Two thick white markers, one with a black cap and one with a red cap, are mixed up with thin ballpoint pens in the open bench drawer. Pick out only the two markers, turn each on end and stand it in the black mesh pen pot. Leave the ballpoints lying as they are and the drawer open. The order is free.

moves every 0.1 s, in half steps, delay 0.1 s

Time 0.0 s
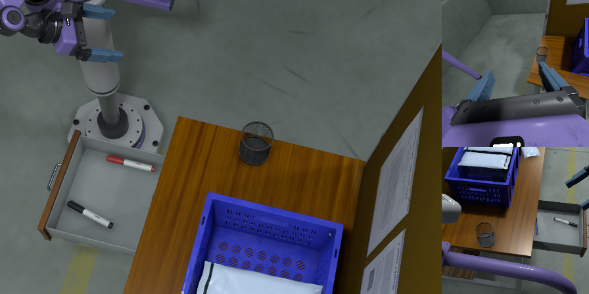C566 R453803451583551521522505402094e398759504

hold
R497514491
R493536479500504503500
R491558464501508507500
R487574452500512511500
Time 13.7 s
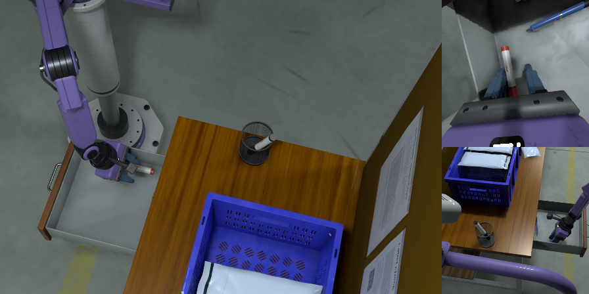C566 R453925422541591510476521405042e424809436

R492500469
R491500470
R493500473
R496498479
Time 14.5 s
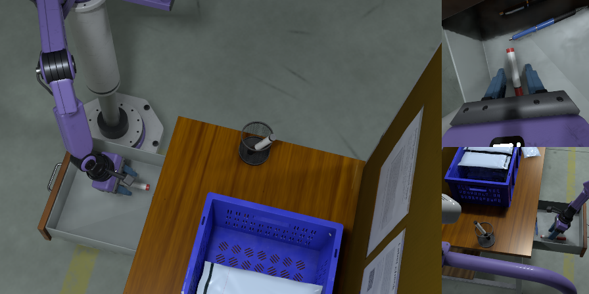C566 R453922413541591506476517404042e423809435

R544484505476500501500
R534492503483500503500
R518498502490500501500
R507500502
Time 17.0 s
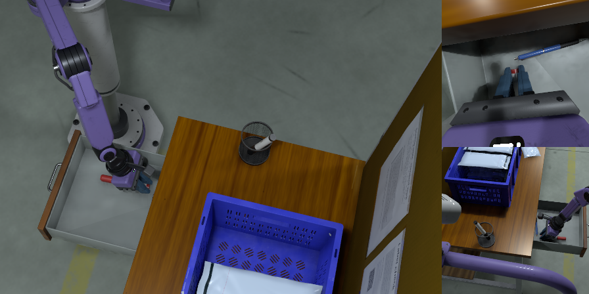C566 R463927412540591491479500402015e429813441

R501438510
R505414514499500493500
R511400517496498482500
R517394520493498473500
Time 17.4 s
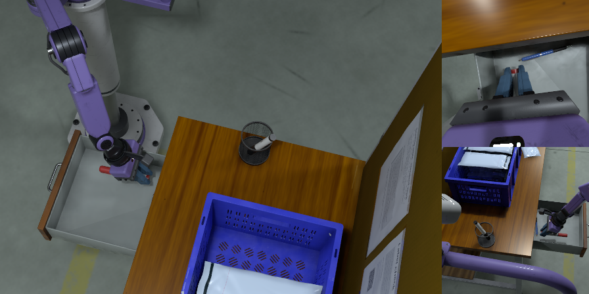C566 R464912414544589490479499402015e428802444

R522392520492500469500
R527392519489500466500
R531392520489498466500
R538392519491498464500
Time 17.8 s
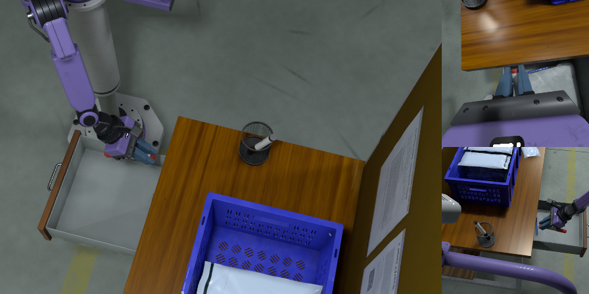C566 R469888419564576484479497402015e419788456

R548396518491498464500
R556402518489498466500
R566406517489500466500
R576414516491500464500
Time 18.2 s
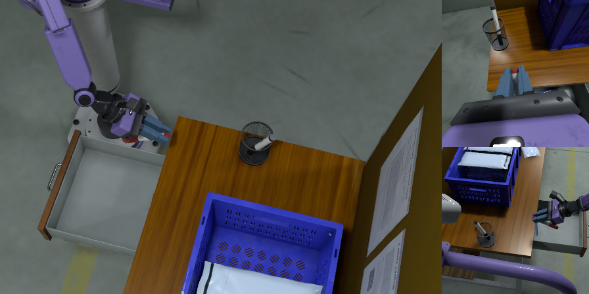C566 R480865423581555480479495402015e416779466

R583424514491498464500
R590434513489498466500
R597442515489500466500
R602452513489500466500e551526504
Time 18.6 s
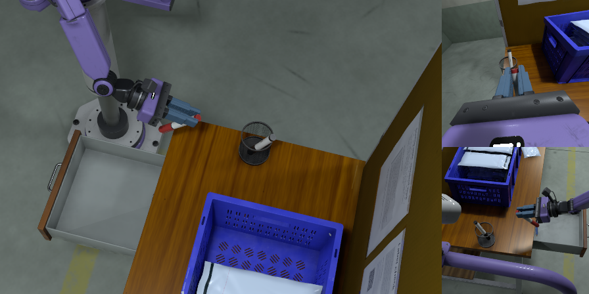C566 R499849426593530478479494402015e421777471

R603460512489500466500
R603468509489500466500
R604474510489500466500
R603482509491500470500
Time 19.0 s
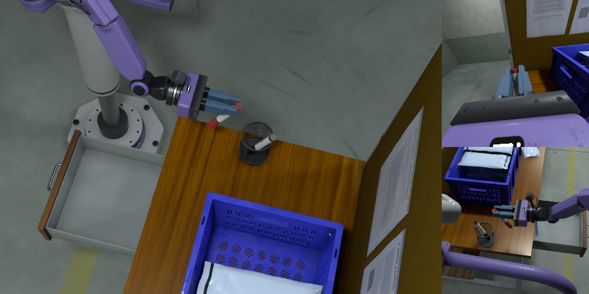C566 R523841429597503477477492403015e435784471

R600490509491500473500
R582498507495500480500
R559502504497500491500
R532502502
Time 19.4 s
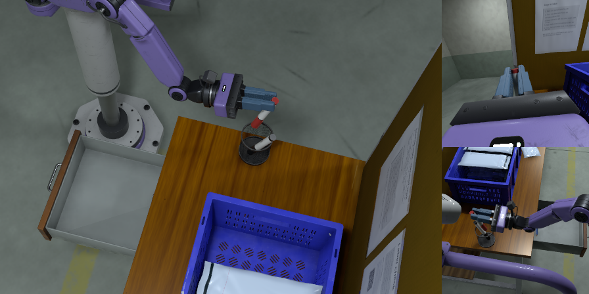C566 R543839431596484477476492403015e451795469

R510502502500500500500
hold
hold
R496520499
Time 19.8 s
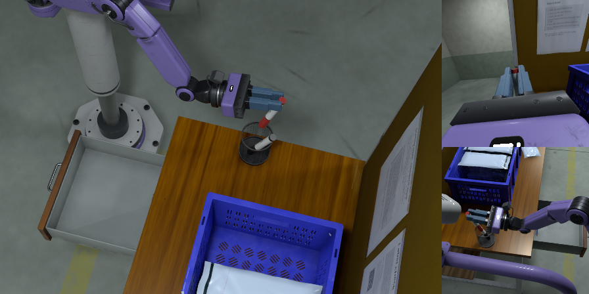C566 R545839432596484477476491403015e454797469

R490540498
R487554498
R484564498
R484570498e506552486
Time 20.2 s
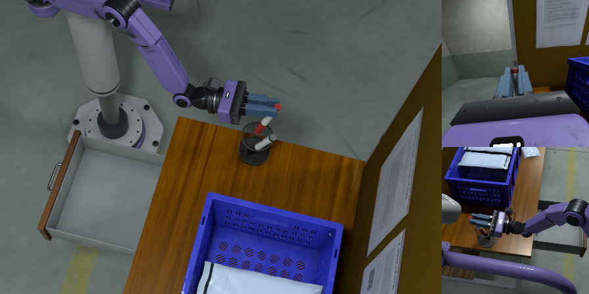C566 R543849431596484477476491403015e455802467

R484570498
R486562500
R489548500
R493534498
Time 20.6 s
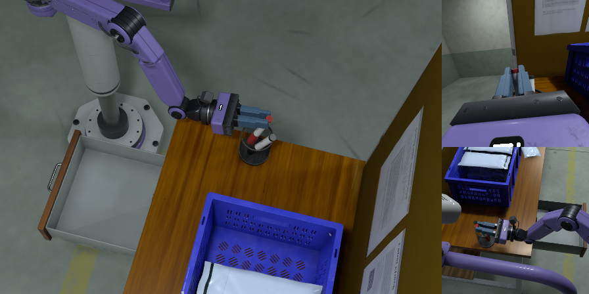C566 R540863431596484478476491403015e457813464

R496524499500500500515
R499512501500500500514
hold
hold
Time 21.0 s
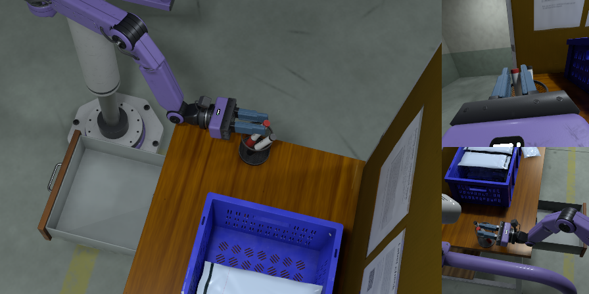C566 R539867431596484477476491403030e458817463

hold
hold
hold
hold
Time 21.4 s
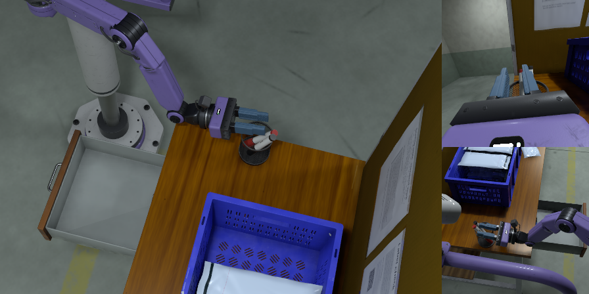C566 R539867431596484478476491403029e458817463

R474492505
R447482512
R435466516
R433452517
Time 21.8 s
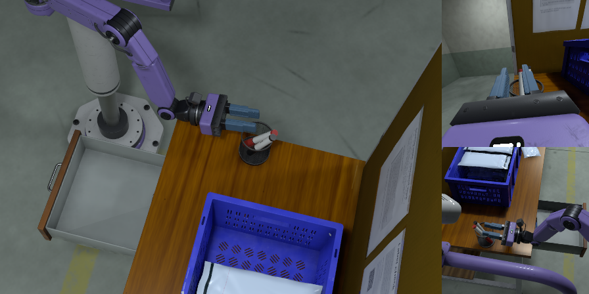C566 R532864433596484477476491403029e455814463

R443452513
R462458509
R480476505
R494492503
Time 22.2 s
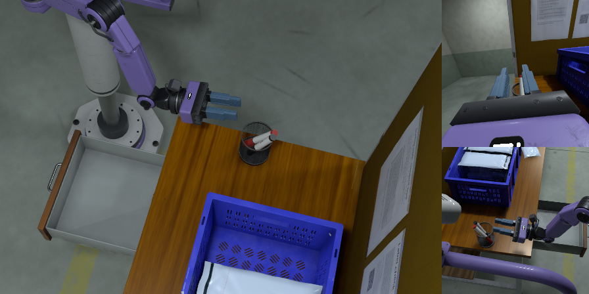C566 R521855435596484477476491403029e446802465

R500498500
hold
hold
hold
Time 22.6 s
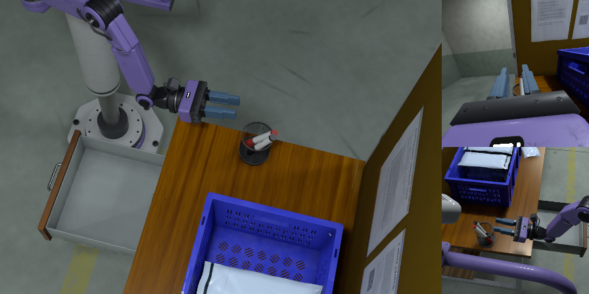C566 R521854435596484478476491403029e445801466

hold
hold
hold
hold
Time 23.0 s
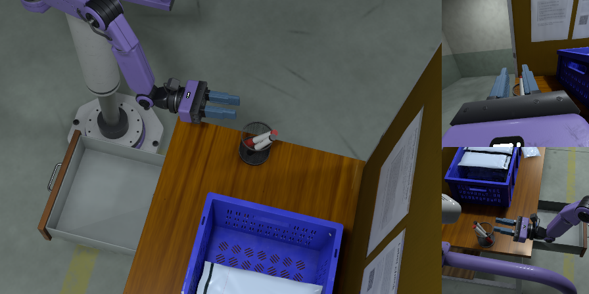C566 R521854435596484478476491403029e445801466

done
